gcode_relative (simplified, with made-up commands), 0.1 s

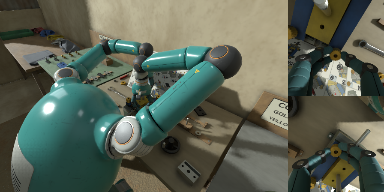R 298 -55 961, 0 -1 -100, -59 80 -1, 15, tips 0 -19 145, 12 13 146, -12 14 146. L 431 48 960, -1 0 -100, -42 91 0, 15, tips 0 17 146, 12 -15 146, -12 -14 147. Base. Camera -96 -437 1453, 58 54 -61, 69 -72 2

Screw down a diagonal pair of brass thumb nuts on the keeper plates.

T1 G91 G1 X0.0 Y0.0 Z0.0 A0.0 B0.0 C0.0 S0.2
T2 G91 G1 X0.5 Y1.0 Z-0.5 A0.1 B0.0 C-0.1 S0.4
